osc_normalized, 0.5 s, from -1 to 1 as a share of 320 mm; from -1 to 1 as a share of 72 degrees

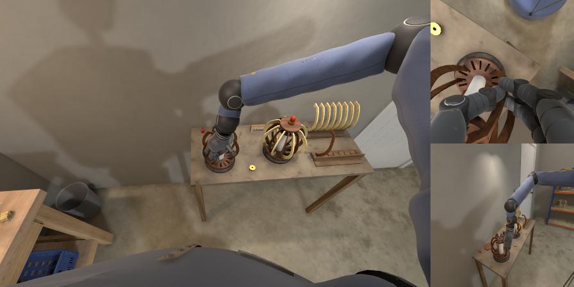R 582 65 180, 10 16 -98, -65 76 5, 0, tips 0 -6 175, 15 3 176, -15 8 178. Base. Head 8 53. Camera 131 6 872, 60 8 -80, 14 -99 0

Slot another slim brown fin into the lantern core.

[0.000, 0.000, 0.000, 0.000, 0.000, 0.000, 1.00, 0.000, -0.028, 0.006, 0.000, 0.022, 0.005, 0.000, 0.031, 0.008, 0.000, 0.000, 0.000, 0.000, 0.000]
